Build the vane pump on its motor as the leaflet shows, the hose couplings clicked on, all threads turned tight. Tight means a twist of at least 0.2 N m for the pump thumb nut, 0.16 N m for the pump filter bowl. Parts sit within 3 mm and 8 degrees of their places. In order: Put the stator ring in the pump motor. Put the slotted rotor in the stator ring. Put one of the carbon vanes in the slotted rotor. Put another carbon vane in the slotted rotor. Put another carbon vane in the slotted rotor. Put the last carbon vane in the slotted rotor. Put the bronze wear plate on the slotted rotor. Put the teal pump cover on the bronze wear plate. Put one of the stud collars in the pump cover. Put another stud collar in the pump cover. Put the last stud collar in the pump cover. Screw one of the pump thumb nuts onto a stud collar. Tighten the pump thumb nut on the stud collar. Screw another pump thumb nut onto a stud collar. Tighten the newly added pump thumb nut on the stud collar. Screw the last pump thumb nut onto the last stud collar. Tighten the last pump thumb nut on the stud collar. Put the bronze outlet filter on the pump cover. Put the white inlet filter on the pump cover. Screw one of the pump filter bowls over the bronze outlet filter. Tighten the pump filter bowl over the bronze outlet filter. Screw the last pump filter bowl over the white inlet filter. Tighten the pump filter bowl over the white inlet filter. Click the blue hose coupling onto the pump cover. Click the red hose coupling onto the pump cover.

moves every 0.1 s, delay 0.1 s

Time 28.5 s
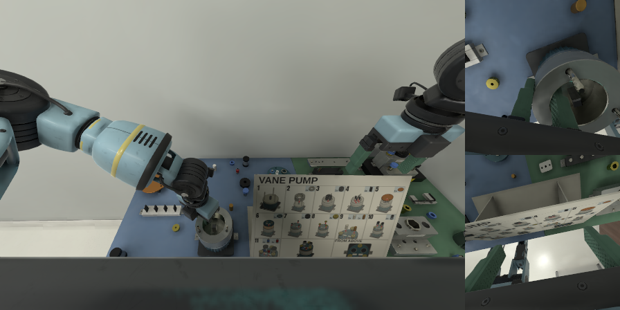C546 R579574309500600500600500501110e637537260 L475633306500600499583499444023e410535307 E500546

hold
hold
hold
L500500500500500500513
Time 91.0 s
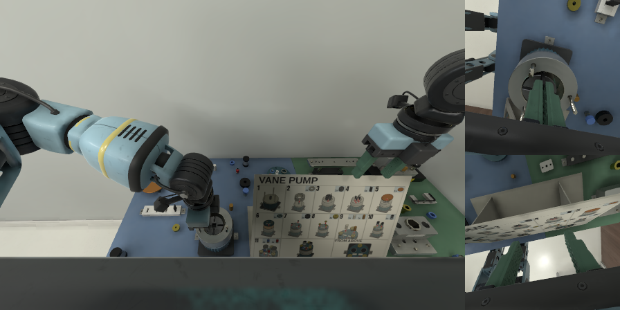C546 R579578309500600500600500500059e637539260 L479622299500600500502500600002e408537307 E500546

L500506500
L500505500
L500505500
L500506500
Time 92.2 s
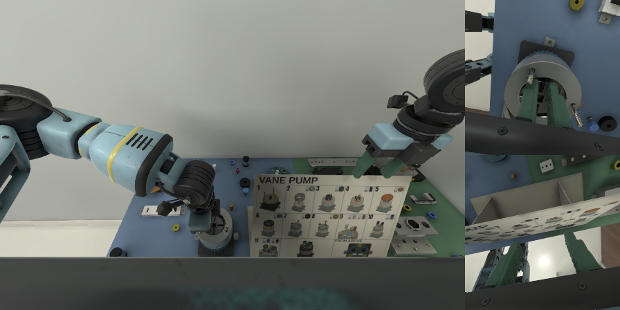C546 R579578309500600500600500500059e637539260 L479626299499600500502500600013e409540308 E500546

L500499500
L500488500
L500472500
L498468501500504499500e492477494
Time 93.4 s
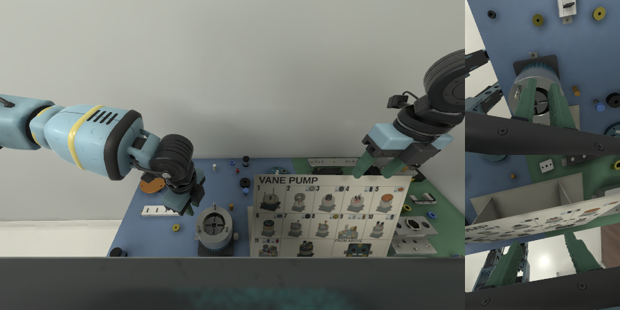C546 R579578309500600500600500500059e637539260 L469616306500600500544500590018e397533302 E500546

L484509511501518500500e490501494
L484509511501518500500
L485509511500518500500
L485510510500518500500
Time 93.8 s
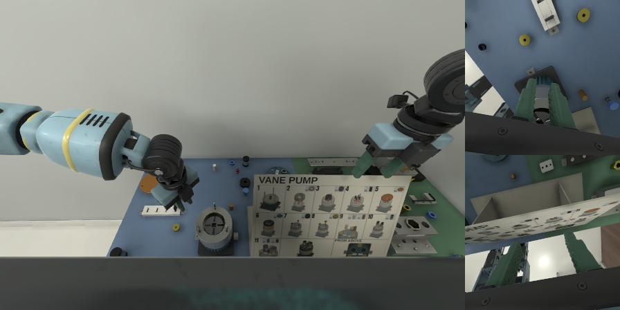C546 R579578309500600500600500500059e637539260 L462620311500600500567500574018e392534299 E500546

L485510510500518500500
L485511511500518500500
L485511510500518500500
L485511510501518500500
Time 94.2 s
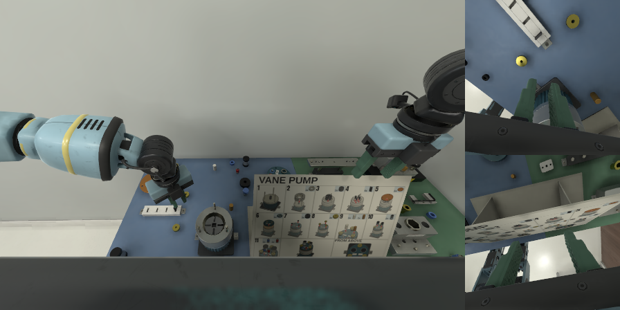C546 R579578309500600500600500500059e637539260 L454625316500600499586500550018e386538296 E500546

L486511510501518500500
L486512510500518500500e496502498
L486513509500518500500
L487514509501518500500
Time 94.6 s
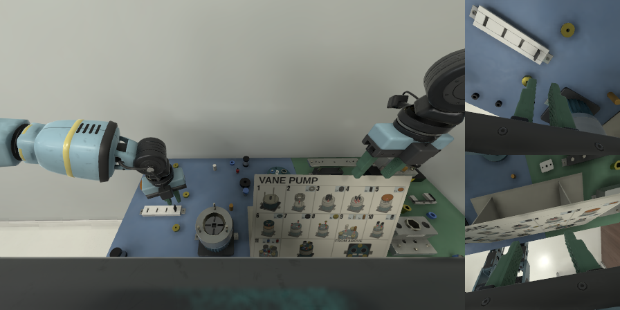C546 R579578309500600500600500500059e637539260 L448630320500600500597500525018e384540294 E500546

L488515508501518500500
L492519505500515500500
L496522503500512501500
L498516502500507501500
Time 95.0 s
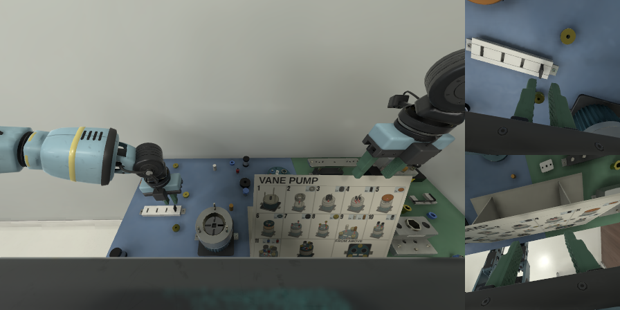C546 R579578309500600500600500500059e637539260 L445638323500600500600500502018e384544295 E500546

L500506500
L500501499
hold
hold
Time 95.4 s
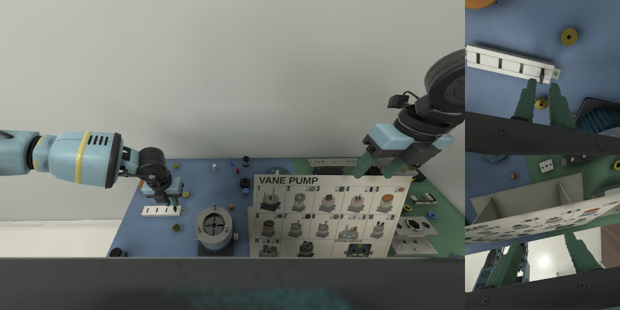C546 R579578309500600500600500500059e637539260 L445640323500600500600500500018e384545295 E500546

L500504501500501500500
L499509501
L499512501
L500512501
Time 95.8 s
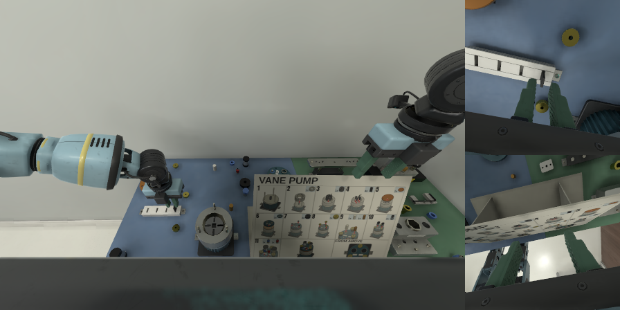C546 R579578309500600500600500500059e637539260 L444643323499600500600501499018e385547295 E500546

L500510500
L500507500
hold
hold
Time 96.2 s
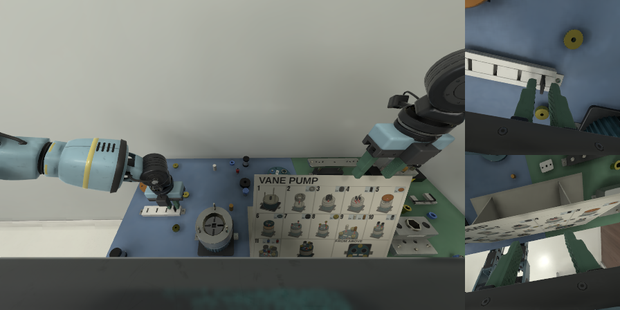C546 R579578309500600500600500500059e637539260 L444646323500600500600500499018e386549296 E500546

L500500500500500499482
hold
hold
hold
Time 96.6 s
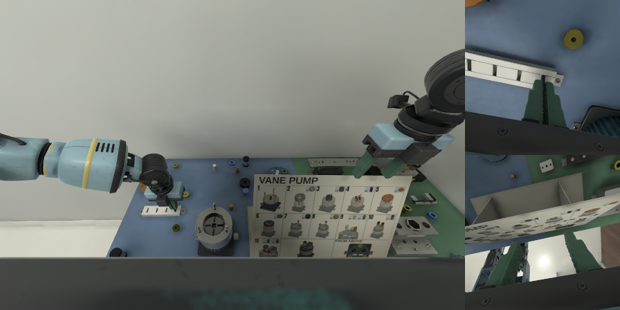C546 R579578309500600500600500500059e637539260 L444646323500600500600500499003e385549296 E500546

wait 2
L500484500
L500468499500498500500e495479495
L502465498500492500500
L505472497500485500500
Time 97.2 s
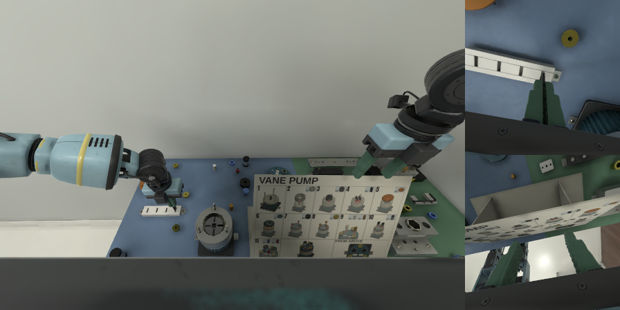C546 R579578309500600501600500500059e637539260 L444637324501600500600499501002e384542294 E500546

L508476495499482501500
L512476495499481500500
L515478493500481500500
L516480491500481500500
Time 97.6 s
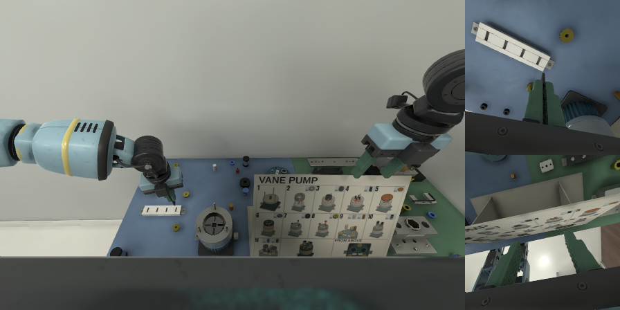C546 R579579309500600500600500500059e637539260 L448627321500600500596500529002e384538294 E500546

L518481490500482500500
L519483490499482500500
L520485490499481500500
L521486489500481500500e513489507
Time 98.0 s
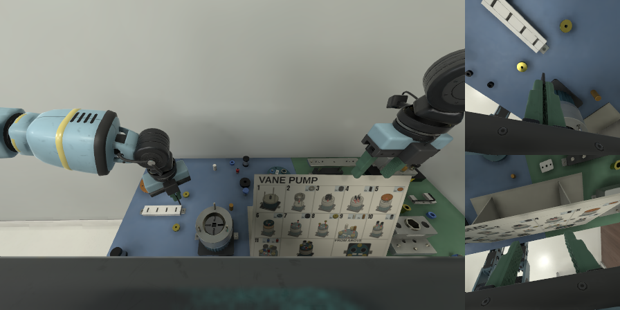C546 R579578309500600500600500500059e637539260 L456619317500600500584500555002e388534297 E500546

L521486488500482500500e514489508
L521487488499482500500e514491508
L521489488499481500500e515493508
L522487489500481500500
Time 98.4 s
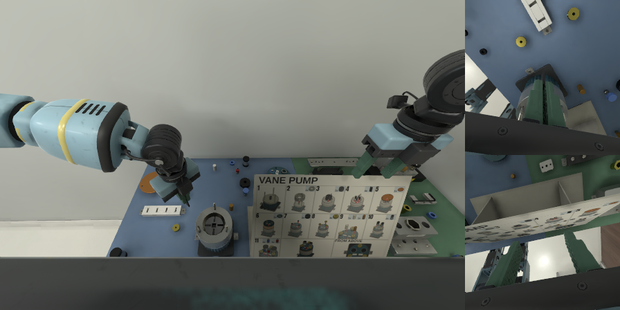C546 R579578309500600500600500500059e637539260 L465613311500600500565500576002e395530300 E500546

L523489488500481500500
L523490488500481500500
L523491488500481500500
L523492487500482499500
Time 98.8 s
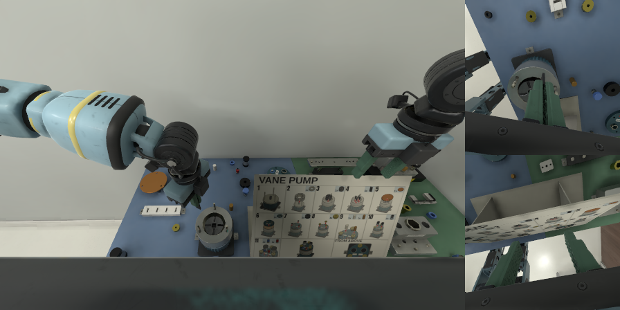C546 R579578309500600500600500500059e637539260 L475608306499600500541500591002e403527303 E500546

L523493487499482499500
L523495488499481500500
L521502489500481500500e525495506
L518511490500483500500
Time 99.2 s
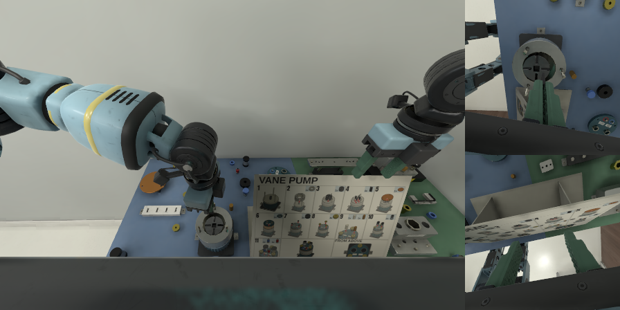C546 R579578309500600500600500500059e637539260 L484606301500600500517500599002e411525306 E500546

L511523494500489500500
L503532498
L499523500
L499508500
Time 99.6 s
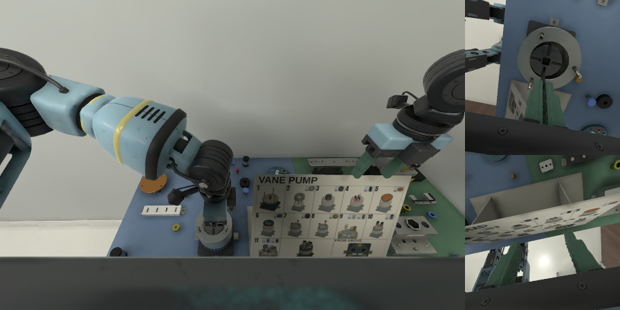C546 R579579309500600500600500500059e637539260 L489616298500600500500500600002e418531309 E500546

hold
hold
hold
L501501501500501500500
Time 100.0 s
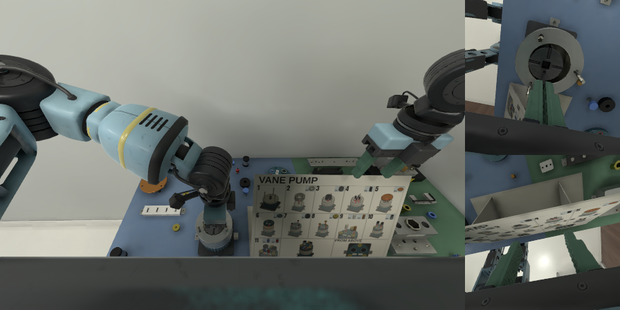C546 R579578309500600500600500500059e637539260 L489617299500600500500500600002e418531309 E500546

hold
L501503501
L501505501
L500506500
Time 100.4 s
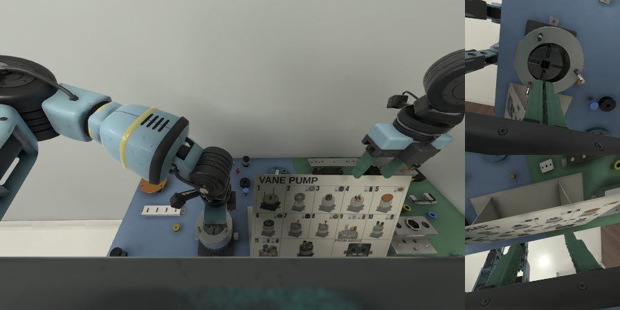C546 R579578309500600500600500500059e637539260 L489618299500600500501500600002e419532309 E500546

L500506500
L500506500
L500505500
L500505500
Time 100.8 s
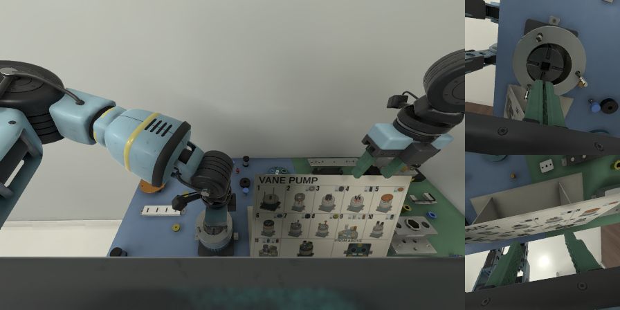C546 R579578309500600500600500500059e637539260 L489620299500600500501500600002e419533309 E500546

L500506500
L499506500
L499506500
L500506500
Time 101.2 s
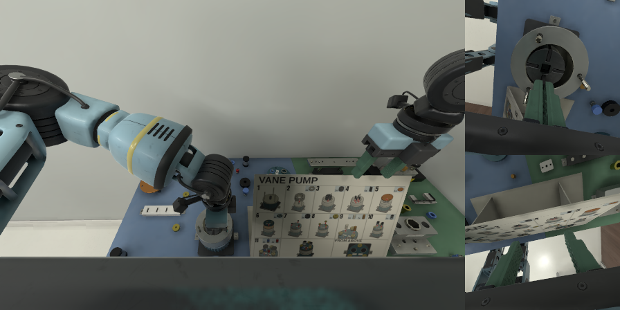C546 R579578309500600500600500500059e637539260 L489623299500600500501500600002e420535310 E500546

L500505500
L500505500
L500506500
L500505500
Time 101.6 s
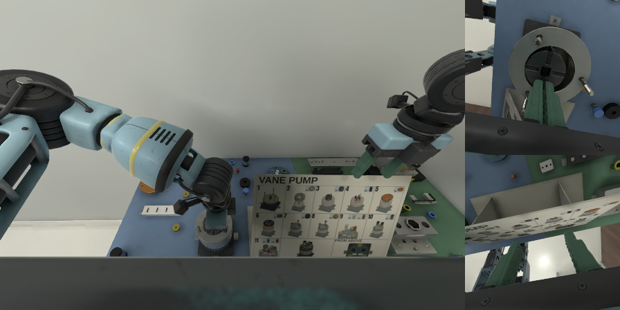C546 R579578309500600500600500500059e637539260 L489625299500600500501500600002e420536310 E500546

hold
hold
L500500500500501501511
hold
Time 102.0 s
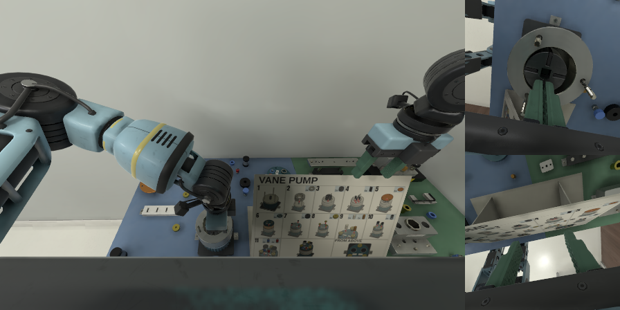C546 R579578309500600500600500500059e637539260 L489626299500600500502500600002e421537310 E500546

L500500500500500500500
hold
L500499500
L501486500
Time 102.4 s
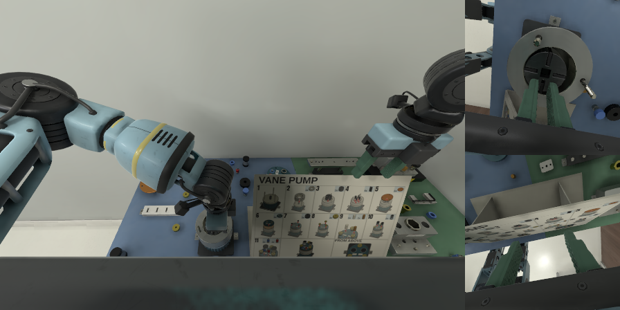C546 R579578309500600500600500500059e637539260 L489626299500600500502500600013e420537310 E500546

L500470501e495478496
L492461506501505500500
L481462512500510500500
L469476520500514500500
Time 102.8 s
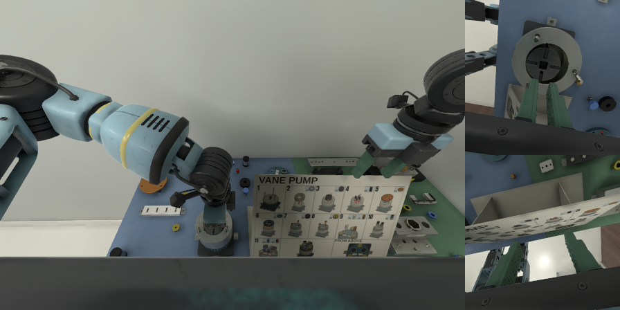C546 R579578309500600500600500500059e637539260 L488615300500600501505499600013e417529308 E500546

L459493527500516500540
L455506530500516500540
L455511530500517500540e463508484
L456515529500517500540e468509484
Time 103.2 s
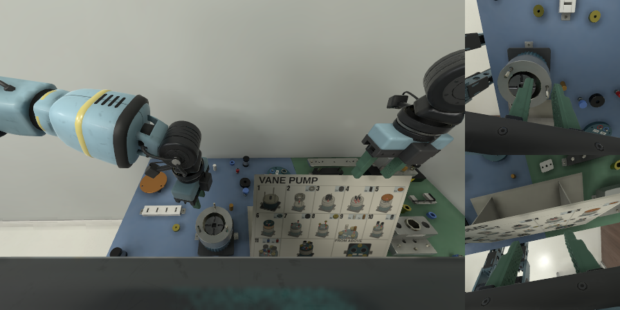C546 R579578309500600500600500500059e637539260 L469611312500600500530500595041e396529300 E500546

L456516529500517500540e472511485
L456518529501517500540e476512486
L457519529501517501533
L457520529501516501500
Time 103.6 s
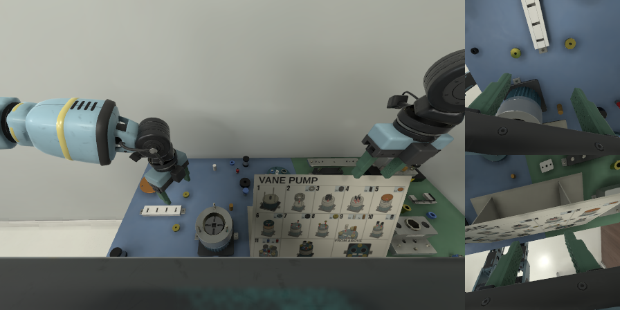C546 R579578309500600500600500500059e637539260 L450618325500600500553500585098e384534294 E500546

L458521528500516500500
L458522528500517500500
L458523528501517500500
L459525527501517501500
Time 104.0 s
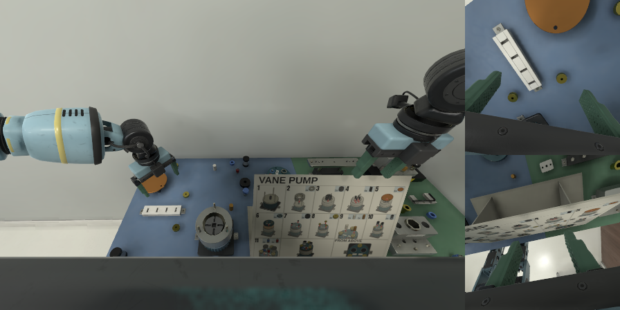C546 R579578309500600500600500500059e637539260 L432628338500600500573500569110e379541291 E500546

L461527526501517501500e501514501
L470530520501514500500e504515504
L481531513500510500500
L491522506500505501500
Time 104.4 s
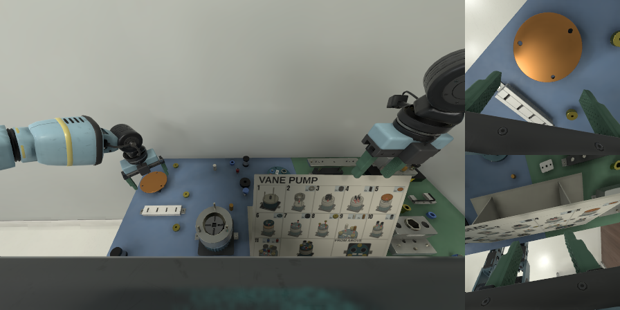C546 R579578309500600500600500500059e637539260 L417640348500600500586500551110e381549292 E500546

L498507502
hold
L500500500
hold
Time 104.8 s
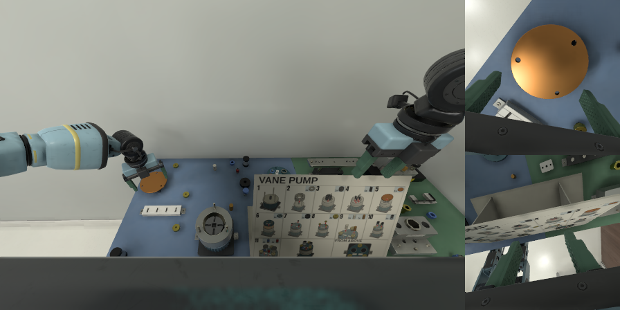C546 R579578309500600500600500500059e637539260 L416644349500600500587500549110e381550292 E500546

hold
L503504500
L505509501
L504513501
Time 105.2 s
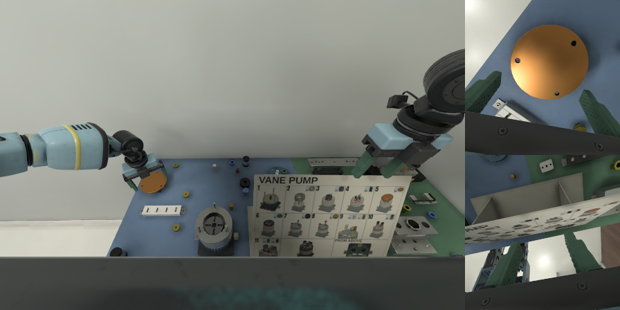C546 R579578309500600500600500500059e637539260 L417645349500600500587500549110e382551293 E500546

L501514500
L500511500
L500506500
L499502502
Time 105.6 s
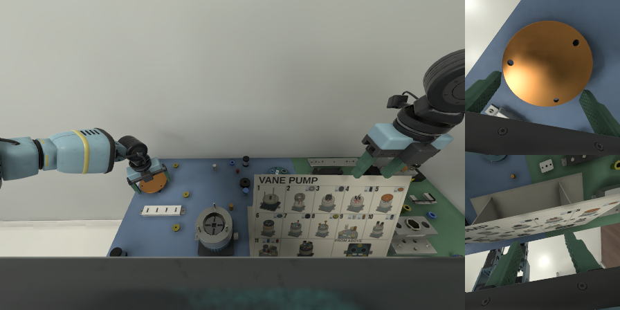C546 R579578309500600500600500500059e637539260 L417650349500600500587501549110e383553294 E500546

L498501504
L497501504
L497500504
hold
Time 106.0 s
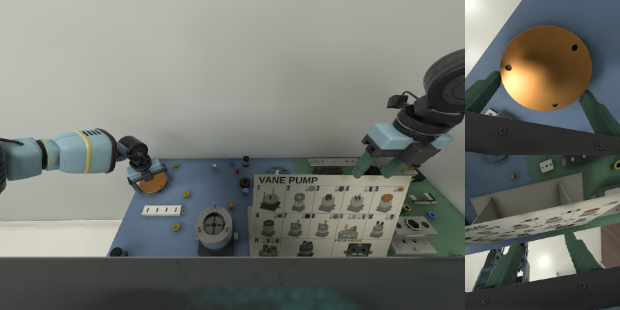C546 R579578309500600500600500500059e637539260 L416651351500600500587500549110e384554294 E500546

hold
L500500500500501500490
L500500500500501500490
L500500500500500500490
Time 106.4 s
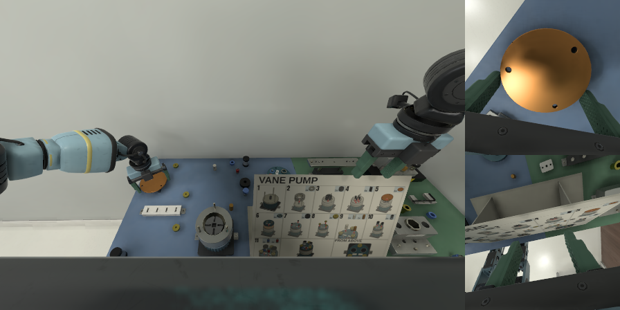C546 R579578309500600500600500500059e637539260 L416651351500600500588500548110e384554294 E500546

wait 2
L500496500
L500492500
L501492501
hold
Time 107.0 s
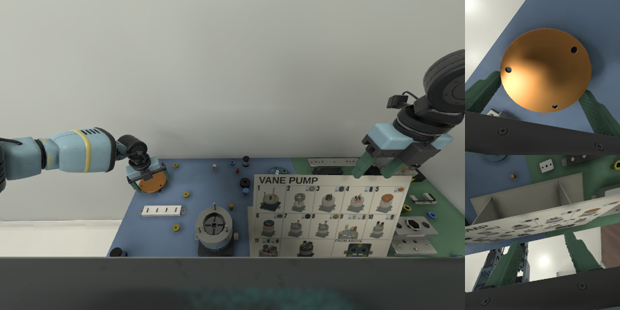C546 R579578309500600500600500500059e637539260 L416650351500600500588500548109e384553294 E500546

L500497500
hold
hold
hold
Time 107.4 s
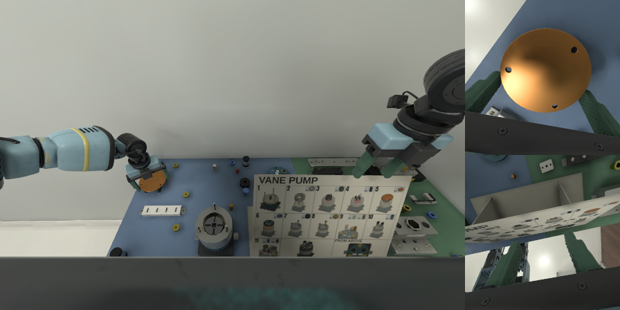C546 R579578309500600500600500500059e637539260 L416649351500600500588500548109e384553294 E500546

R487503493501500500479
R473506486503500500500
R463508483504500501500e493495514
R457509482505500501500
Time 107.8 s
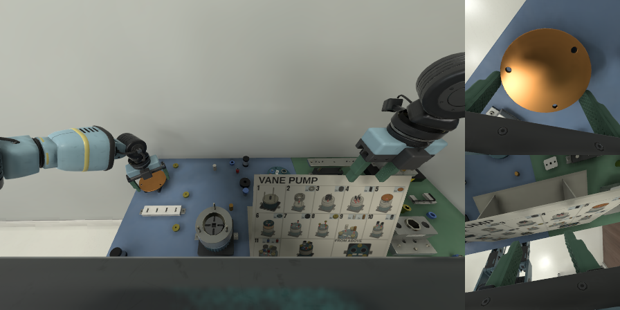C546 R573580306500600503600500500059e636539262 L416649351500600500588500548109e383553294 E500546

R454510484505500501500
R453511486505500502500 L500499500501500500500
R452512489505499502500 L500499500
R452512491505499501500
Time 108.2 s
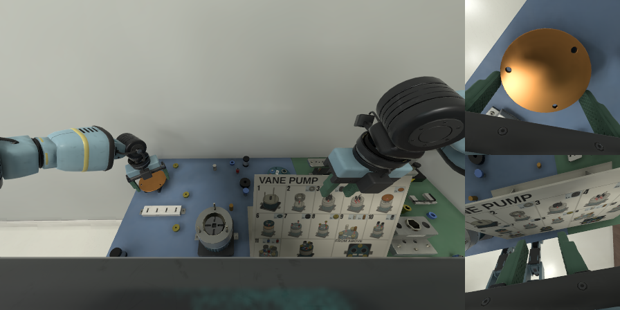C546 R551585299498599511600502500038e625536279 L416649351500600500588500548109e383553294 E500546

R452513493505500501500e458495542
R451514495506500502500e453496540
R452514498506500501500e449500537
R452515500505500501500e446504533
